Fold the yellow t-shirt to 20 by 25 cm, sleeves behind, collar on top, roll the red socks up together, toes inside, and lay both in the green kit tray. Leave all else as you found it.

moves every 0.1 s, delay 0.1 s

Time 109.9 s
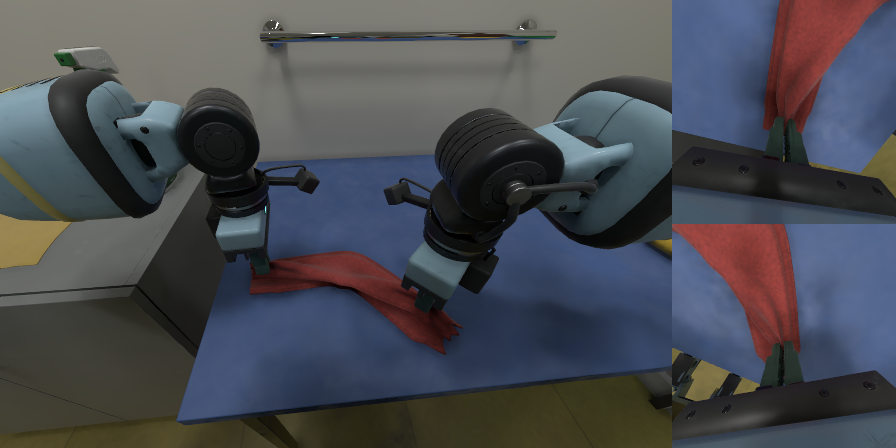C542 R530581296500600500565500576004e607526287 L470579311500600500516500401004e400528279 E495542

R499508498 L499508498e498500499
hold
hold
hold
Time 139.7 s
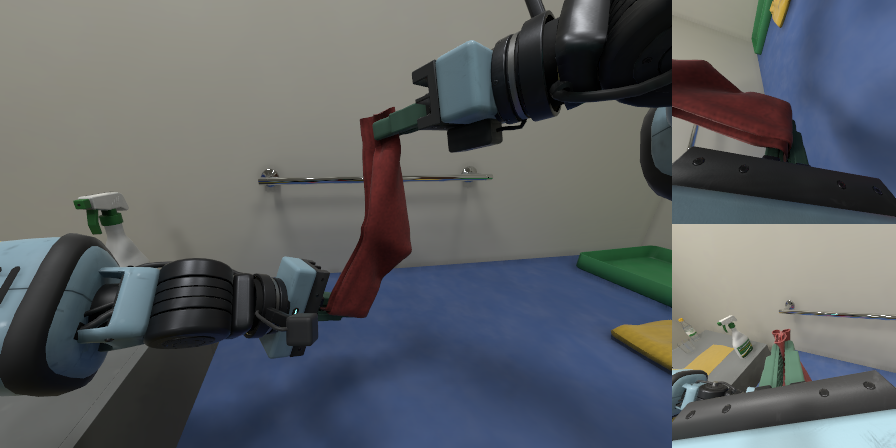C518 R513497332438523575576497564005e611527284 L506558330577539551468592478004e396527267 E492518

R503504502497500502500e504500497 L501499501516504507500
R502504502497501502500 L501499501516504508500
R502503502 L501498501516504508500
R501504502497500502500 L501499501515504508500
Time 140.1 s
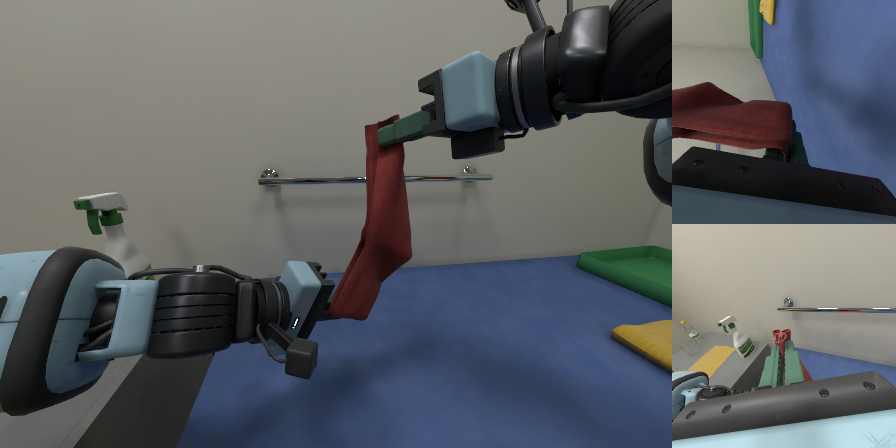C518 R514499333438525574577501564005e612528283 L507558330576535555457590502004e396528268 E492518

R501503502497500502500 L501499502515503509500
R500502501497500502500 L501499501516503509500
R499502500498500502500 L501499501515504509500
R498502499498500502500 L500499501515504509500
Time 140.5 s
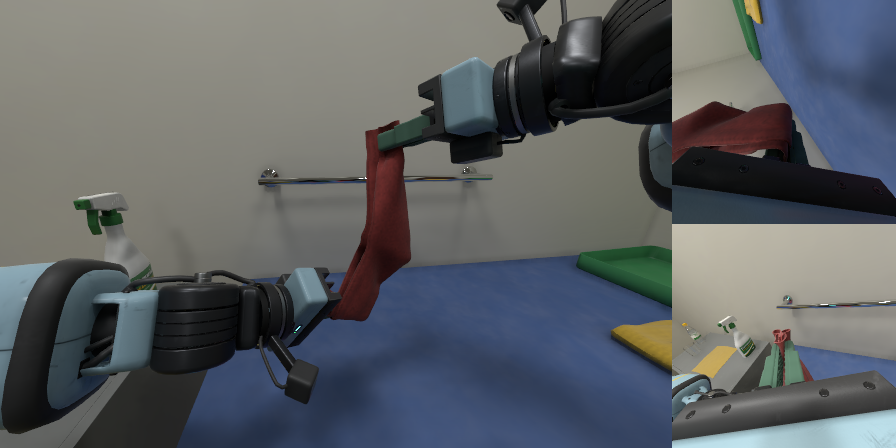C518 R514501334437526573577506564005e612529283 L507557331574531559447581524004e396530269 E492518

R498502499498500501500 L501499501515503510500
R498502499 L501500501515503510500
R497501499499499499500 L501499501515503510500e503494500
R497501498 L501499501515503510500
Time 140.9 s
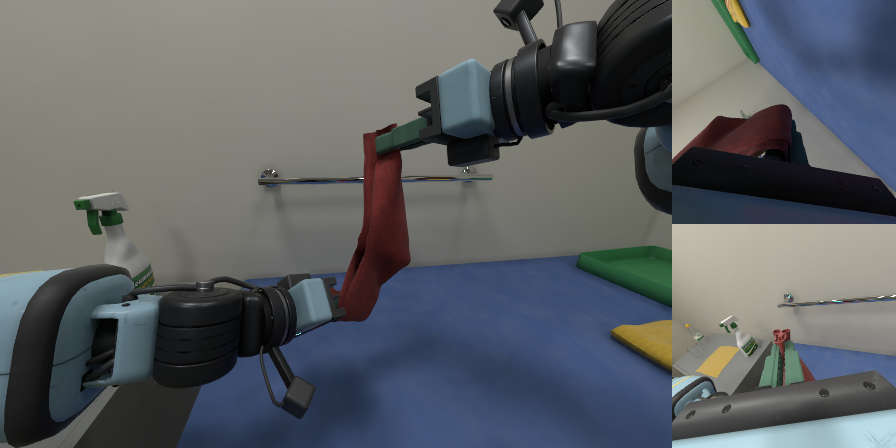C518 R514501333437527573577508564005e612529283 L508557331573528562438565544004e396530269 E492518

R498501498500499499500 L501498501515502510500
R498502499 L501499501514502511500
R498502499500499499500 L501499501514503511500
R498502499 L501499501514503511500
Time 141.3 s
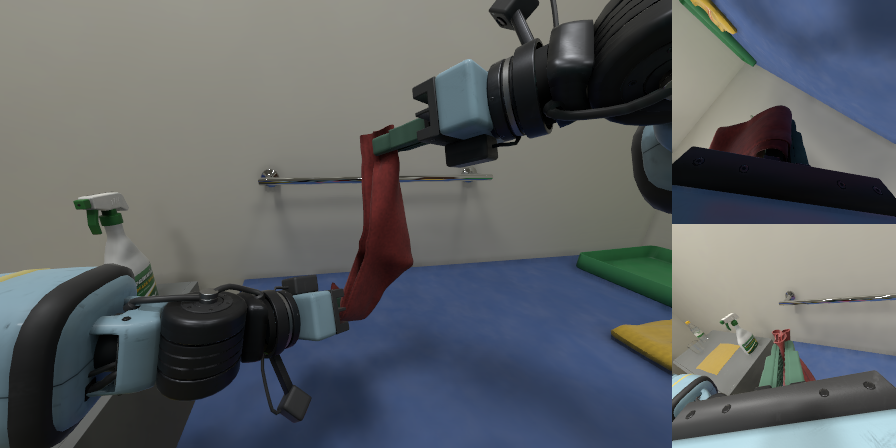C518 R513502333436528572576507565005e611529284 L508556332571526565431544558004e398528269 E492518

R498502499500499499500 L501500501514502511500
R498502498 L501500501515502511500
R498502498500499499500 L501499502515503511500e505493500
R498502499 L501499501514503512500
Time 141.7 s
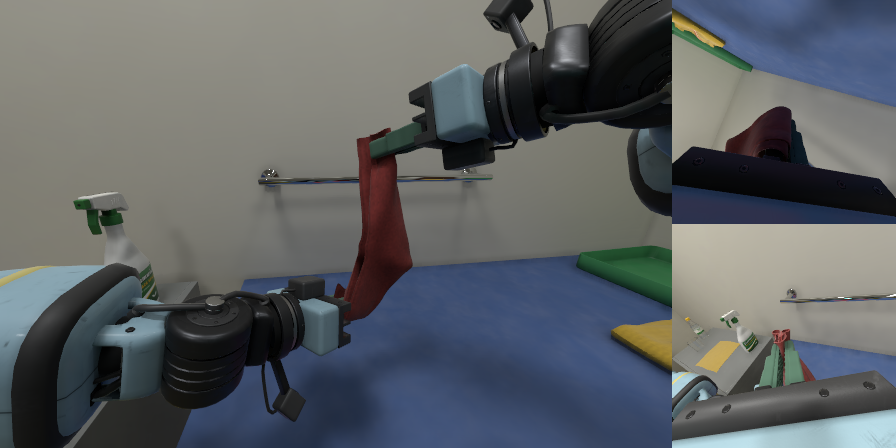C518 R512503332435529571575506566005e611529284 L508556332570523568428518567004e399526270 E492518

R499501499500499499500 L501499501513502512500
R499501498 L501499501512501510500
R499501499500500499500 L500500501510501508500
L500499500506501505500
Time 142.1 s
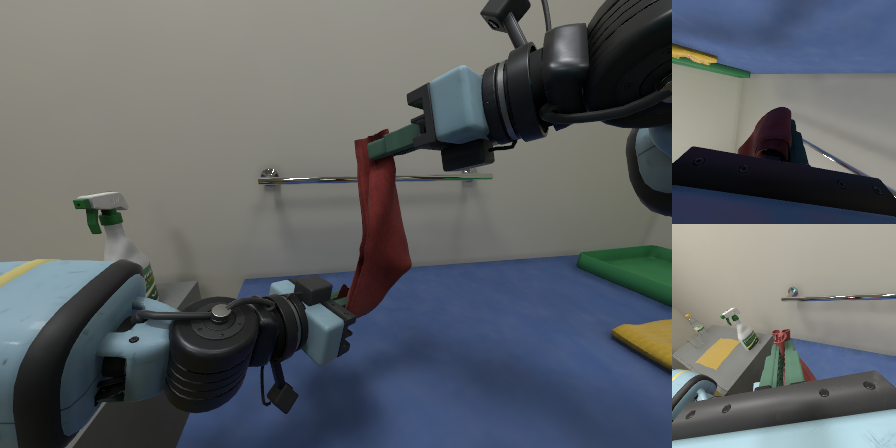C518 R511503332435530570574505567005e611528284 L509555333568521570429493571004e402522269 E492518

R500500500
L500500500
hold
hold
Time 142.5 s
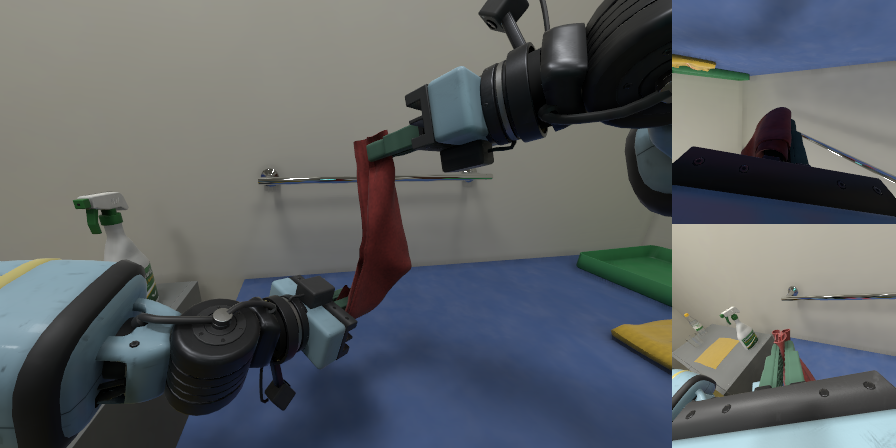C518 R511503331435530570574504567005e611528284 L509555333568520571431486571004e402521269 E492518

hold
hold
R500501499499499500500 L501500501504501503500
R499501499499499499500 L501500502508501506500
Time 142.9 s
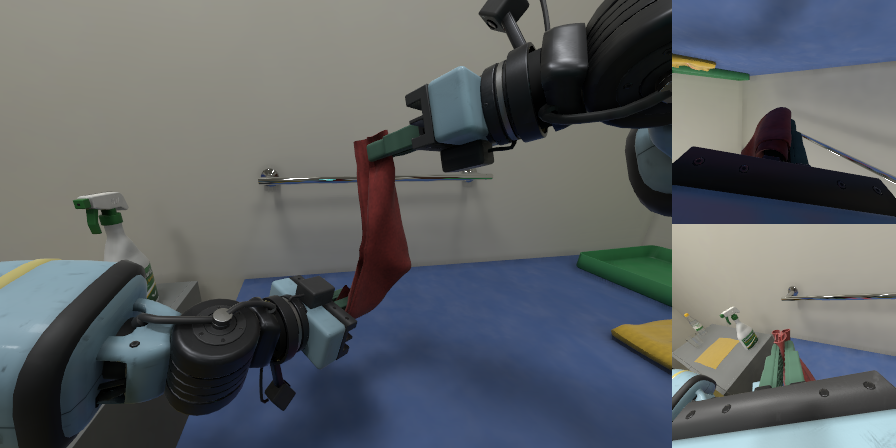C518 R511504331435530570574504567005e611528284 L509555333568520571431486571004e402522269 E492518

R499501499500499499500 L501500502511502509500
R499501499500499499500 L501499501512502511500
R499501499500499499500 L501499501513502512500
R500501499 L502499501513502513500e506496501
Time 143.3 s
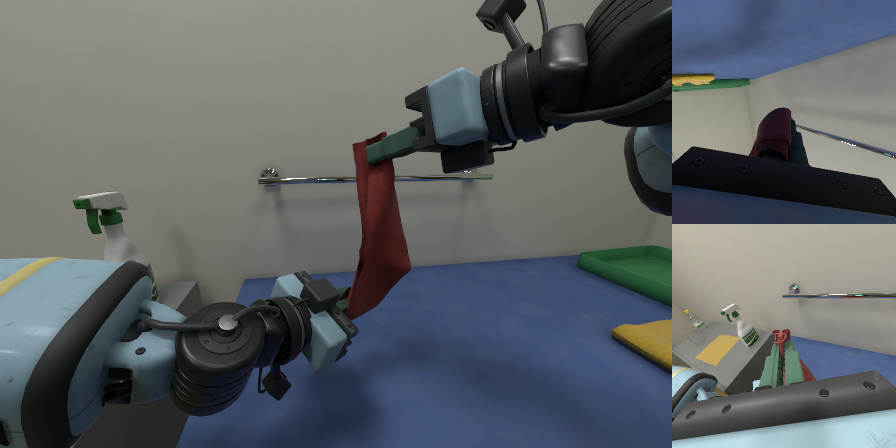C518 R511504331435532569573503568005e610528284 L509555333567518572436465568004e404520269 E492518

R500502499500499499500 L501499501514501513500
L501499501514501512500e502502502
R499501500500499499500 L502499501513502512500e501506503
R499501500500499499500 L501500502512502513500e500504502
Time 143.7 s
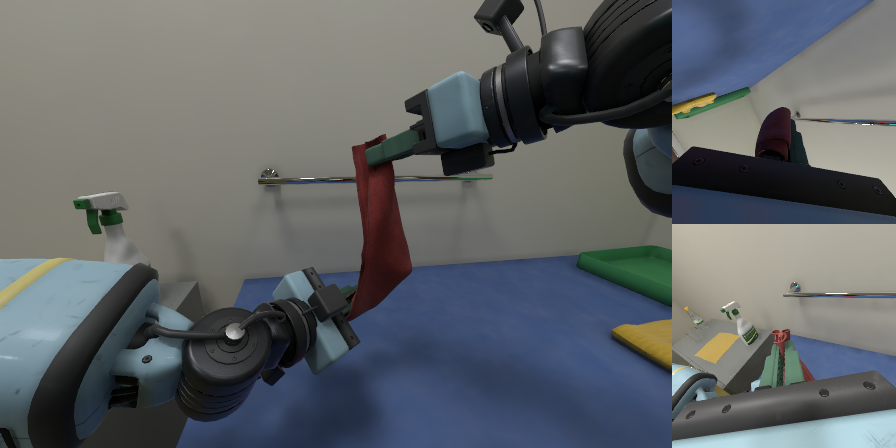C518 R511505331434532568572502569005e610528284 L510554334565516574446441560004e405519270 E492518

R499501499500499499500 L501499502513502513500
R500502499500499499500 L502500501514502513500e502502502
R500502499500499499500 L502499501514502513500
R500502499500499499500 L502499502513502512500e503499501
